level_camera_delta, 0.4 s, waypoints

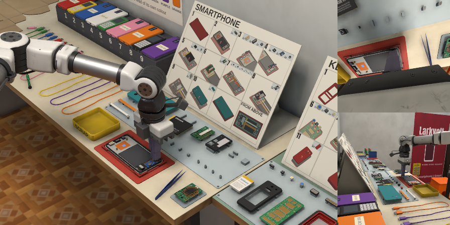R -78 923 1174, 0 100 1, 63 0 -78, 0. Camera 949, -3 56 83, 100 5 0

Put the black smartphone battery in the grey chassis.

R507485506500500500501
